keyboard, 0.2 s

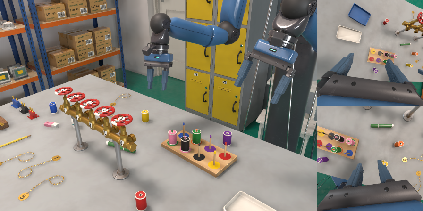R -24 425 959, -10 97 -24, -95 -2 30, 44. L 242 320 669, -38 91 -16, -71 -18 68, 94. Base. Camera 606, -2 47 88, 100 4 0

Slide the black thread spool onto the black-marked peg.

R> d21 f9 s42 k2 j1 L> r1 s1 q1
